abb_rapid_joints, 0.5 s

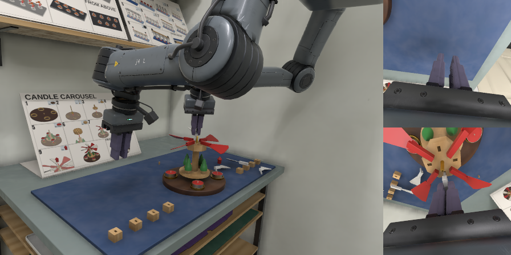R joints 16 12 -66 96 23 -98 84, 371 -22 1031, 21 -21 -96, 68 73 -1, 7. L joints -1 16 -3 94 -60 -73 66, 419 254 990, 17 0 -98, 0 100 0, 15. Torso joints 718. Base. Camera -136 644 1203, 61 -77 -19, -77 -63 7
T_ROB_R: MoveAbsJ [16.0,11.5,-65.9,95.6,22.7,-98.1,84.4], vmax, fine, tool0;
T_ROB_R: g_MoveTo 6.6;
T_ROB_L: MoveAbsJ [-1.1,15.5,-3.4,94.0,-60.2,-73.3,65.7], vmax, fine, tool0;
T_ROB_L: g_MoveTo 14.7;
Set_torso [717.9];
Set_base [0.0,0.0,0.0];

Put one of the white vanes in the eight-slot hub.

T_ROB_R: MoveAbsJ [15.4,11.2,-65.7,93.9,22.7,-96.3,84.2], vmax, fine, tool0;
T_ROB_R: g_MoveTo 0.4;
Set_base [0.1,0.0,0.0];
